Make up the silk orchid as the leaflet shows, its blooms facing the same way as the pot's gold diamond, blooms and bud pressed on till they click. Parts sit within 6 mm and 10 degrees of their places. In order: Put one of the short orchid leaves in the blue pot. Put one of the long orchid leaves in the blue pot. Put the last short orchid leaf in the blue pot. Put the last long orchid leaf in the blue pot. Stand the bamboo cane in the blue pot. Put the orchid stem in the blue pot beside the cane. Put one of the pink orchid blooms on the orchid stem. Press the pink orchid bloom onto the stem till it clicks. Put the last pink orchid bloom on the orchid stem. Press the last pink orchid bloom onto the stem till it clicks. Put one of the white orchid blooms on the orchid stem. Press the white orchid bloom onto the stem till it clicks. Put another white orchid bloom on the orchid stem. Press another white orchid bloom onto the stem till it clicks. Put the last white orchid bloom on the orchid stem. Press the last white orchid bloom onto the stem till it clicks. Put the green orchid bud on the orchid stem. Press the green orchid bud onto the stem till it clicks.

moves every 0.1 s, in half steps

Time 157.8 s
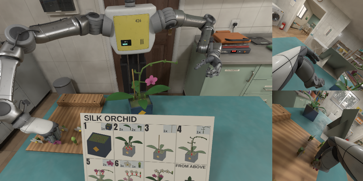C540 R400637336501600498600499494001t516535634i518559636m507547571r489545563e365548410 L584599407413526459457500590061t512488634i525410635m506411635r489456571e634572536

R499482503i501491497m500501497r500501498
R501470502t501509497
R503462501t501509497r500501499
R509456503t501509497i502490496
R523454507t501510497
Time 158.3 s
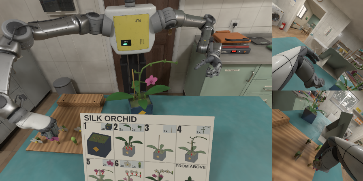C540 R402629336501600497600499493001t516535634i518559635m507548568r489546561e364543411 L584599407413526459457500590061t512488634i525410635m506411635r489456571e634572536

R544450513t501510497e503458503
R565440519t501511497m500500499
R581434523t501512497i501489496
R588434525500498500500t501513496i501488495
R592438526499496498500t501514496i502487495
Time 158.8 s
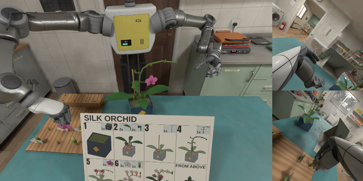C540 R421614340500600497600500494001t516536634i518559635m507549568r489546561e365530412 L584599407413526459457500590061t512488634i525410635m506411635r489456571e634572536

R594442527499496498500t501514496
R595446529499496498500t501514495
R596450533500496500500t501514495
R597454534500496500500t501514496e533460485
R599456534497496499500t501514496e538462482
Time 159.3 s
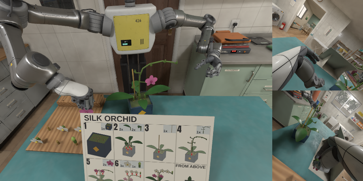C540 R446601348500600496600500498001t516536634i518559635m507549568r489546561e371520410 L584599407413526459457500590061t512488634i525410635m506411635r489456571e634572536

R599460536497494499500t501514496
R598464538497494499500t501514496
R599466542497494499500t501514496
R600468546497492499500t501514496
R597470547497492499500t501514496
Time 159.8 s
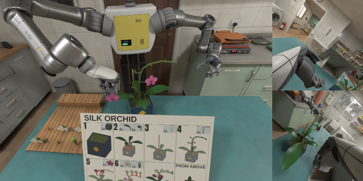C540 R473592358500600494600500504001t516536634i518559635m507549568r489546561e382510405 L584599407413526459457500590061t512488634i525410635m506411635r489456571e634572536

R592470551497492499500t501514496
R581470552497490499500t501514496
R565468553497490499500t501514495
R543472543497492499500t501514495
R522478531497494497500t501514495
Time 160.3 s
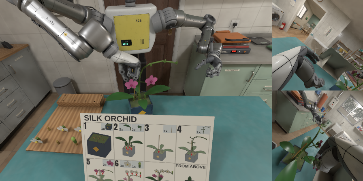C540 R491585370501600491599500511001t516536634i518559635m507549568r489546561e394502403 L584600407413526459457500590061t512488634i525410635m506411635r489456571e634572536

R508486518497494499500t501514496
Rt501514496
R499498503t501514496
Rt501514496
Rt501514496
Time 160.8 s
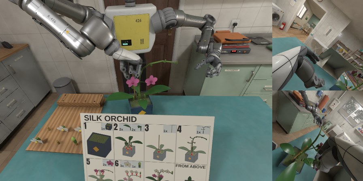C540 R491584371501600491599500513001t516536634i518559635m507549568r489546561e394501404 L584600407413526459457500590061t512488634i525410635m506411635r489456571e634572536

R497500503499500498500t501514496
R497504503t501514495
R495506504501498496500t501514495
R495508506t501514495
R497508505499498498500t501514496
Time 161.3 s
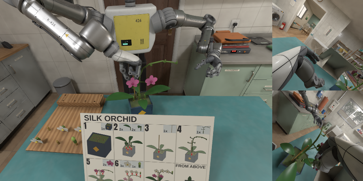C540 R491585371504600491599498514001t516536634i518559635m507549568r489546561e393503403 L584599407413526459457500590061t512488634i525410635m506411635r489456571e634572536

R499508504499498498500t501514496
R499506503t501514496
R496506501t501514496
R496506501t501514496
R497506503t501514495
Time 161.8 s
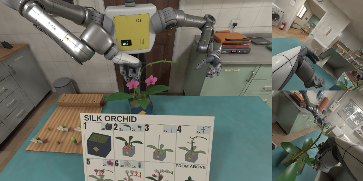C540 R491588372504599491599497515001t516536634i518559635m507549568r489546561e392505402 L584600407413526459457500590061t512488634i525410635m506411635r489456571e634572536

R499506503t501514495
R499506503t501514495
R497506503t500514496
R497506503t500514496
R498498501t500514496
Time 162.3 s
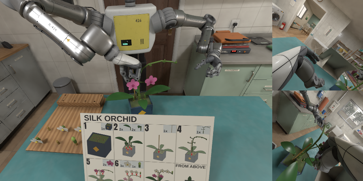C540 R491589371504599491599497515001t516536634i518559635m507549568r489546561e392506402 L584599407413526459457500590061t512488634i525410635m506411635r489456571e634572536

R499496503t500514496
Rt500514496
Rt500514496
Rt500514496
Rt500514495
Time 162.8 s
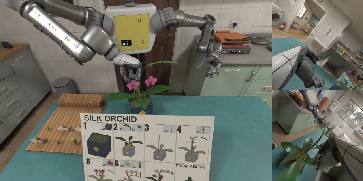C540 R491588372504599491599497515001t516536634i518559635m507549568r489546561e392505402 L584599407413526459457500590061t512488634i525410635m506411635r489456571e634572536

R496498501t500514495
R496494501t500514495
R497490503t500514496
R499492503t500514496
R499496503t500514496
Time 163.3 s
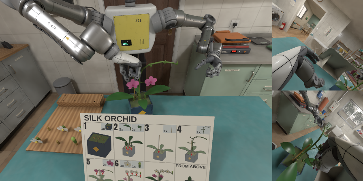C540 R491587372504599491599497515001t516536634i518559635m507549568r489546561e392505402 L584599407413526459457500590061t512488634i525410635m506411635r489456571e634572536

Rt500514495
Rt500514495
Rt500514495
Rt500514496
R497498503t500514496
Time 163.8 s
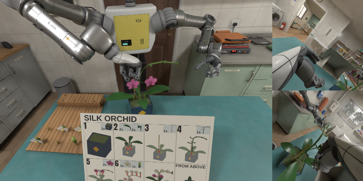C540 R491587372504599491599497515001t516536634i518559635m507549568r489546561e392505402 L584599407413526459457500590061t512488634i525410635m506411635r489456571e634572536

R494498502t500514496
Rt500514496
Rt500514495
Rt500514495
Rt500514495
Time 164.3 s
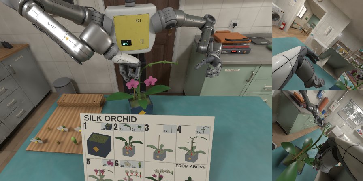C540 R491587371504599491599497515001t516536634i518559635m507549568r489546561e392505402 L584599407413526459457500590061t512488634i525410635m506411635r489456571e634572536

R497500503502500499500t500514496
R496500501504500499500t500514496
R494502500504502499500t500514496
R494504500504502499500t500514495
R496506501t500514495
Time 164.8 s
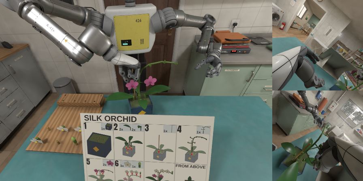C540 R490588371505600494599496514001t516536634i518559635m507549568r489546561e391506402 L584599407413526459457500590061t512488634i525410635m506411635r489456571e634572536

R496506501t500514495
R496506501t500514496
R497506503t500514496
R499498503t500514496
Rt500514496
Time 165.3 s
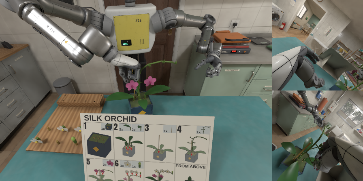C540 R490589371505600494599496514001t516536634i518559635m507549568r489546561e391507402 L584599407413526459457500590061t512488634i525410635m506411635r489456571e634572536

Rt500514496
Rt500514495
Rt500514495
Rt500514495
Rt500514496
